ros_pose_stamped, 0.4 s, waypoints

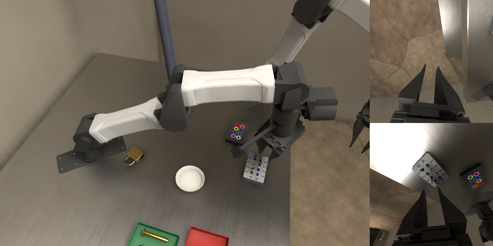R 314 129 68, -6 22 -97, -97 -24 0, 30. L 410 331 113, 3 -5 -100, -90 -43 -1, 26. Camera 588 -235 663, -59 27 -76, 42 91 0
right_pose: {position: {x: 0.3136, y: 0.1291, z: 0.0683}, orientation: {x: -0.783, y: 0.611, z: 0.089, w: 0.068}}
right_gripper: {position: 0.0299}
left_pose: {position: {x: 0.4104, y: 0.3311, z: 0.1134}, orientation: {x: 0.844, y: -0.535, z: 0.026, w: 0.012}}
left_gripper: {position: 0.0258}

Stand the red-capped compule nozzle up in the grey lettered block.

right_pose: {position: {x: 0.3154, y: 0.1322, z: 0.0713}, orientation: {x: -0.783, y: 0.610, z: 0.090, w: 0.077}}
right_gripper: {position: 0.0298}
